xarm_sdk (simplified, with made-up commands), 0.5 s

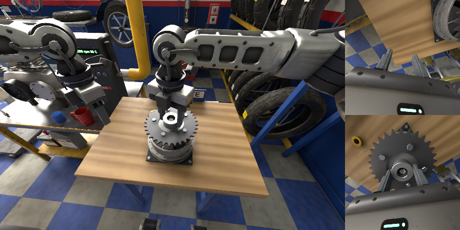R 384 43 142, 0 0 -100, -40 -92 0, 52. L 365 261 152, 0 0 -100, -55 -83 0, 52. Base. Head 6 45. Camera 121 9 428, 70 8 -71, 11 -99 0
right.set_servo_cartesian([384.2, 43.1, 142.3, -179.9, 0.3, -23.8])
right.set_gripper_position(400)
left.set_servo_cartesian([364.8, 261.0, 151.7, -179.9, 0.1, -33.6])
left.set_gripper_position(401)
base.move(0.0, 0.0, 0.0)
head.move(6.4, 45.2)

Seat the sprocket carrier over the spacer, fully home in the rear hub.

right.set_servo_cartesian([384.1, 43.1, 136.3, -179.7, -0.1, -23.8])
right.set_gripper_position(286)
left.set_servo_cartesian([364.4, 261.0, 151.8, -179.9, 0.1, -33.6])
head.move(6.2, 45.2)
